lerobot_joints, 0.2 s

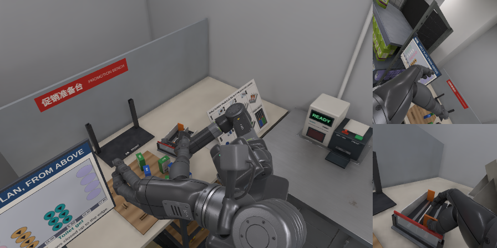R joints 78 65 -108 107 15 -95 154, 477 -486 975, 53 -31 -79, -1 -93 36, 36, tips 15 21 124, 24 73 125, 6 72 126, -10 40 66, -21 39 59. L joints 25 131 68 97 -57 87 -49, 140 181 1668, 64 -75 -18, -74 -66 11, 96, tips 15 12 123, 21 -106 124, 4 -106 125, -13 -107 122, -28 -104 102. Torso joints 378. Base. Camera -58 431 1999, 35 -68 -65, -91 -41 -6
{"right_j1.pos": 77.8, "right_j2.pos": 64.9, "right_j3.pos": -107.7, "right_j4.pos": 106.8, "right_j5.pos": 15.5, "right_j6.pos": -94.9, "right_j7.pos": 154.1, "right_grip.pos": 38, "right_thumb_x.pos": 15.1, "right_thumb_y.pos": 21.1, "right_thumb_z.pos": 124.1, "right_index_x.pos": 23.7, "right_index_y.pos": 72.5, "right_index_z.pos": 125.4, "right_middle_x.pos": 6.2, "right_middle_y.pos": 72.3, "right_middle_z.pos": 125.5, "right_ring_x.pos": -9.7, "right_ring_y.pos": 40.3, "right_ring_z.pos": 66.0, "right_little_x.pos": -21.0, "right_little_y.pos": 39.2, "right_little_z.pos": 59.3, "left_j1.pos": 25.0, "left_j2.pos": 131.3, "left_j3.pos": 68.4, "left_j4.pos": 96.8, "left_j5.pos": -57.4, "left_j6.pos": 86.6, "left_j7.pos": -49.3, "left_grip.pos": 100, "left_thumb_x.pos": 15.0, "left_thumb_y.pos": 12.0, "left_thumb_z.pos": 123.1, "left_index_x.pos": 21.1, "left_index_y.pos": -105.7, "left_index_z.pos": 124.2, "left_middle_x.pos": 4.0, "left_middle_y.pos": -106.2, "left_middle_z.pos": 125.3, "left_ring_x.pos": -12.5, "left_ring_y.pos": -106.9, "left_ring_z.pos": 121.6, "left_little_x.pos": -28.1, "left_little_y.pos": -104.4, "left_little_z.pos": 102.2, "t1.pos": 377.5, "forward.pos": 0.0, "left.pos": 0.0, "turn_left.pos": 0.0}

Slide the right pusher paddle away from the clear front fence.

{"right_j1.pos": 78.7, "right_j2.pos": 67.5, "right_j3.pos": -109.7, "right_j4.pos": 105.2, "right_j5.pos": 14.7, "right_j6.pos": -90.5, "right_j7.pos": 153.9, "right_grip.pos": 38, "right_thumb_x.pos": 15.1, "right_thumb_y.pos": 21.4, "right_thumb_z.pos": 124.5, "right_index_x.pos": 23.7, "right_index_y.pos": 72.6, "right_index_z.pos": 125.3, "right_middle_x.pos": 6.0, "right_middle_y.pos": 72.8, "right_middle_z.pos": 125.5, "right_ring_x.pos": -9.8, "right_ring_y.pos": 40.2, "right_ring_z.pos": 66.0, "right_little_x.pos": -20.9, "right_little_y.pos": 38.9, "right_little_z.pos": 59.0, "left_j1.pos": 25.1, "left_j2.pos": 131.2, "left_j3.pos": 68.4, "left_j4.pos": 97.0, "left_j5.pos": -57.4, "left_j6.pos": 86.5, "left_j7.pos": -49.2, "left_grip.pos": 100, "left_thumb_x.pos": 15.0, "left_thumb_y.pos": 11.9, "left_thumb_z.pos": 123.1, "left_index_x.pos": 21.1, "left_index_y.pos": -105.6, "left_index_z.pos": 124.2, "left_middle_x.pos": 3.9, "left_middle_y.pos": -106.2, "left_middle_z.pos": 125.3, "left_ring_x.pos": -12.6, "left_ring_y.pos": -106.9, "left_ring_z.pos": 121.5, "left_little_x.pos": -28.2, "left_little_y.pos": -104.4, "left_little_z.pos": 102.2, "t1.pos": 378.3, "forward.pos": 0.0, "left.pos": 0.1, "turn_left.pos": 0.0}
